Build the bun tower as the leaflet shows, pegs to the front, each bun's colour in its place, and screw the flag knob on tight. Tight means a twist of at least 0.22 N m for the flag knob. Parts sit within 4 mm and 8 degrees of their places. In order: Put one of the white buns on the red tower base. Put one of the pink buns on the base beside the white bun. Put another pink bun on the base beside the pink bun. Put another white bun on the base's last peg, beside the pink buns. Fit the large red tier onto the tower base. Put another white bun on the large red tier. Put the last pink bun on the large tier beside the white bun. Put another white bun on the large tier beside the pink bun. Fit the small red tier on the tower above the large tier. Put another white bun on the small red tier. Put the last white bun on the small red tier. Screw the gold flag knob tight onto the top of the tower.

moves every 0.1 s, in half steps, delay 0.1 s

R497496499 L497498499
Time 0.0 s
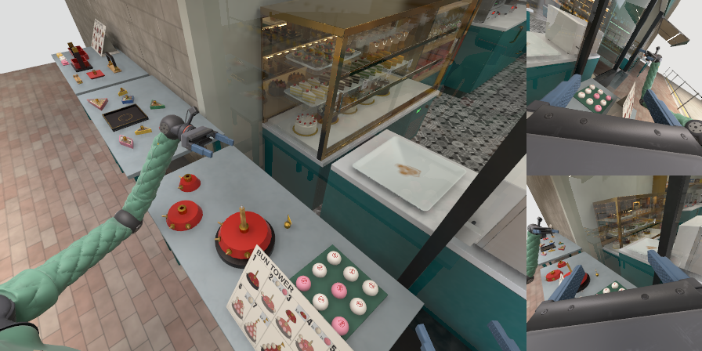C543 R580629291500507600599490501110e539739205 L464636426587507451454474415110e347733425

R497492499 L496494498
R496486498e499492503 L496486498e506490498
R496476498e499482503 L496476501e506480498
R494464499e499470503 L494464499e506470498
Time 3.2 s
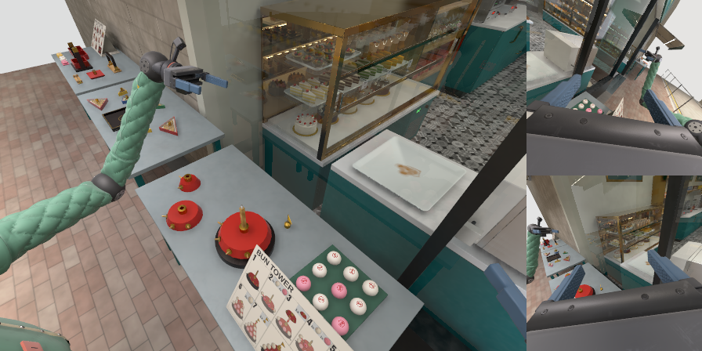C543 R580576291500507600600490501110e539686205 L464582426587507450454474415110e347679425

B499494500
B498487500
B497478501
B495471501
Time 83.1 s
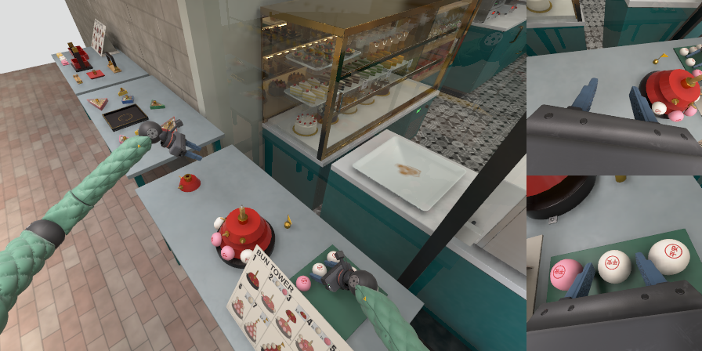C543 R549748376454567558578500562071e590668225 L428682476575564517522500403056e309689376

R501498497500500500460
R499498498500500500460
R499498498500500500490
R501498497500500500490
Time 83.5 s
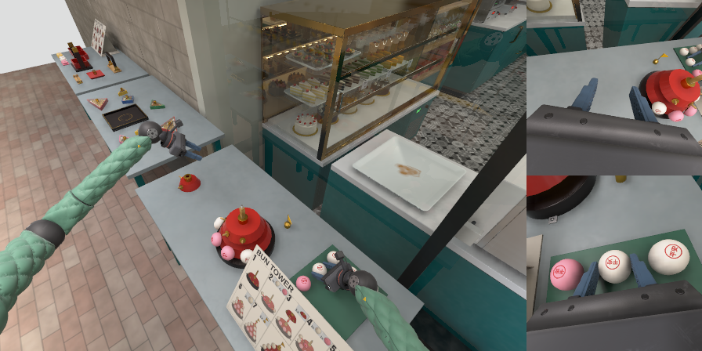C543 R549748376454567558578500562053e590668225 L428682476575564517522500403056e309689376

R501498497500500500490
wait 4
R497476499
R496454501499500498500
R489436502497500495500
R482426505494498492500e509452528
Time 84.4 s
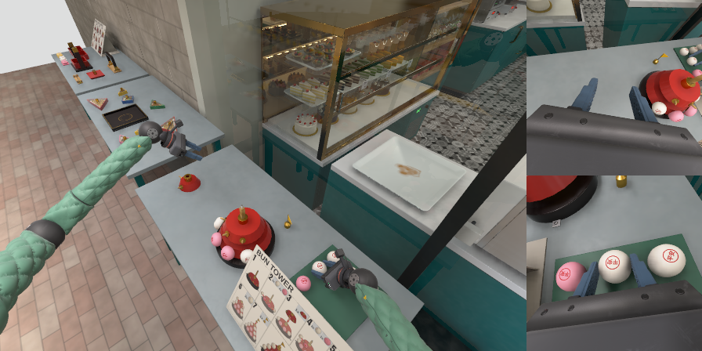C543 R549742377455568558578499562053e591663225 L428682476575564517522500403056e309689376

R473416510494498487500e508442538
R462410515495498484500e505440544
R452412518493498483500e501440552
R444412520494498480500
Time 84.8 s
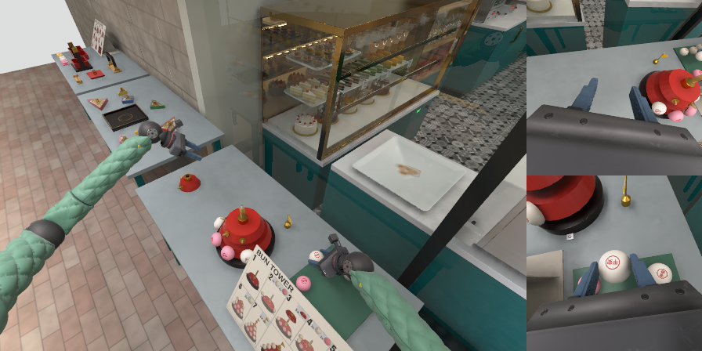C543 R542724380461574554577494563053e594649232 L428682476575564517522500403056e309689376

R437418520495500477500
R431426522496502476500
R424430524501504476500
R422434523503504476500
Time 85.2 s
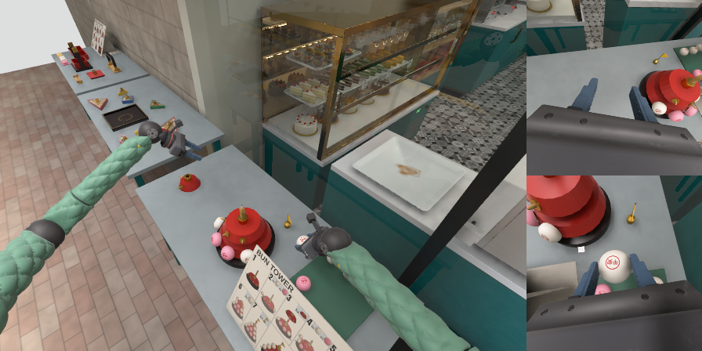C543 R527707385475582552576483563053e592636244 L428682476575564517522500403056e309689376

R419438522503504476500e471462584
R416442525503504476500e466460590
R411446525503504476500e457462598
R410452524503506476500
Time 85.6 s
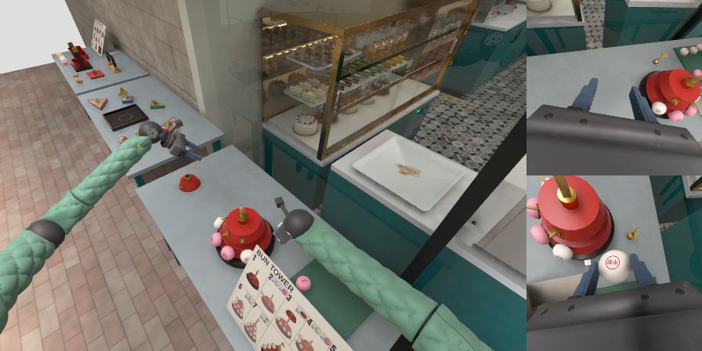C543 R509694391492583555573468560053e585627262 L428682476575564517522500403056e309689376

R408458525505506475500
R408464527502506474500
R406474528502506474500e422472611
R406488528501506473500e410472614
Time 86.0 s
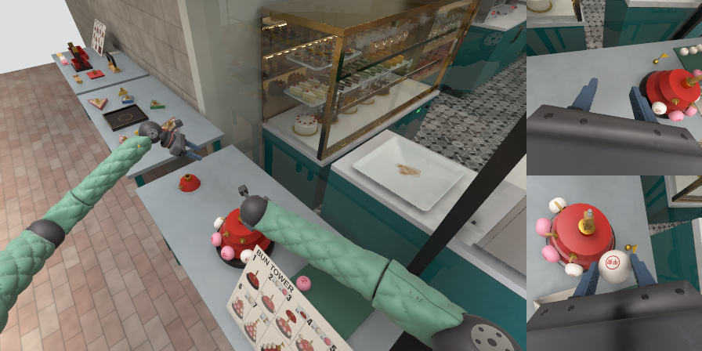C543 R489686398510582557568453556053e572620284 L428682476575564517522500403056e309690376

R410502531500506474500
R414512533501508476500
R416534532500508474500
R421542533498506475500
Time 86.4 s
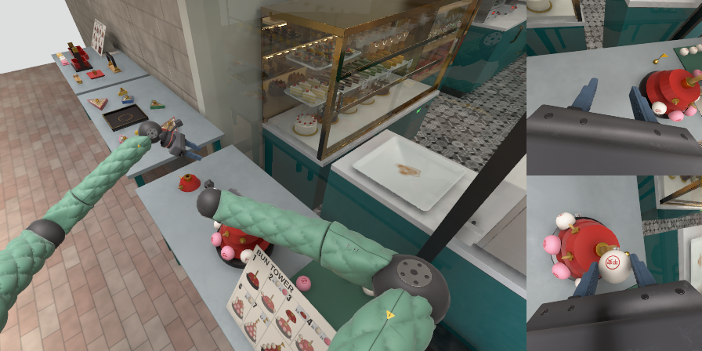C543 R469689406529578555560440553053e551617306 L428682476575564517522500403056e309689376

R432552531497506478500
R441556530498506479500e394530572
R448560527498506482500 Le519508504
R456558524496506483500e407538552
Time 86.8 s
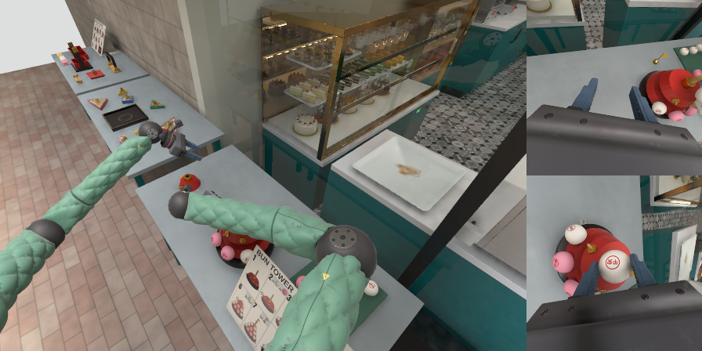C543 R454701414544573552552432552053e530622321 L428682476575564517522500403056e310688376

R469558518497504488500
R476542518498502489500
R485540510498502494500
R490530507499502496500
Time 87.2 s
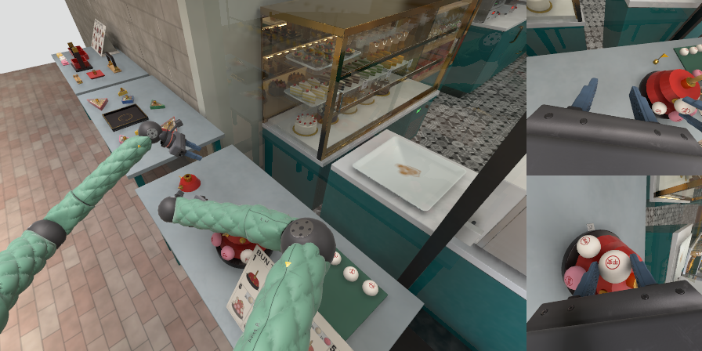C543 R448713419553570548547429552053e517628328 L428682476575564517522500403056e310690376

R497516502
hold
hold
hold
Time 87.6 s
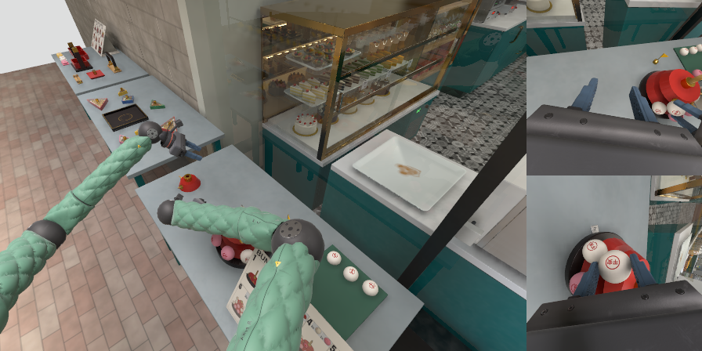C543 R447717420554569548547428552053e515630328 L428682476575564517522500403056e310690376

R508500494
R517504493
R523506492
R528508491
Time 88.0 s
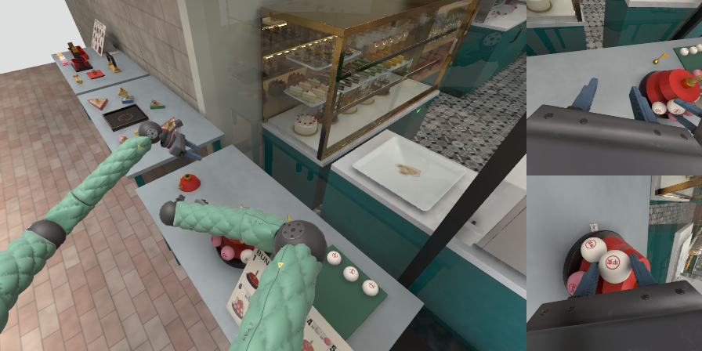C543 R450718419554569548546428552053e518630327 L428682476575564517522500403056e310690376

R525508491
R519504492
R508500494
hold
